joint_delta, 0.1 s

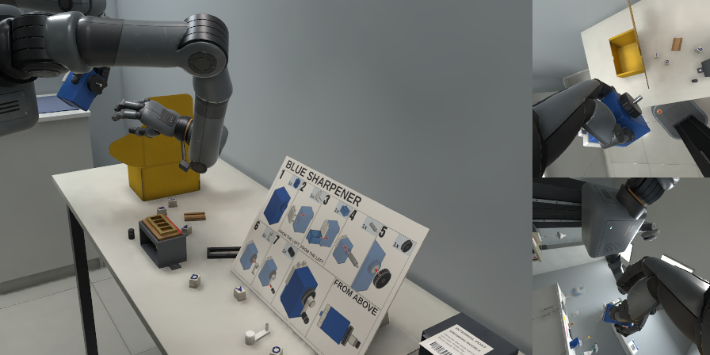R joints 72 76 -122 105 17 90 -6, 369 -129 300, -1 97 -25, -60 19 78, 42, tips 17 17 124, 26 76 125, 6 75 125, -13 40 67. L joints 89 63 -74 123 103 -91 74, 431 83 356, -63 10 -77, -77 0 63, 51, tips 17 -15 124, 27 -82 125, 6 -83 125, -16 -83 121. Torso joints 768. Base. Camera -532 -1047 661, 81 46 -37, 50 -86 3

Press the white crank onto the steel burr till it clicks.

R505572489484363503479493t500503499i500498499m500498499r500500500 L501501501501501499501486t507446476i498534491m499521494r496508499 B500500500
